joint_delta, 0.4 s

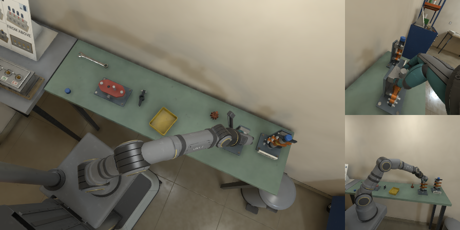R joints 44 29 8 87 -29 20 75, 535 -368 154, 50 8 -87, 16 -99 0, 11, tips 13 22 104, 12 55 105, 6 37 53. Torso joints 533. Base. Camera 138 -218 1084, 29 13 -95, 58 -81 6

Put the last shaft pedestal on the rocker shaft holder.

R490508486508493483513489t501509498i502490497m500500500 B500500500
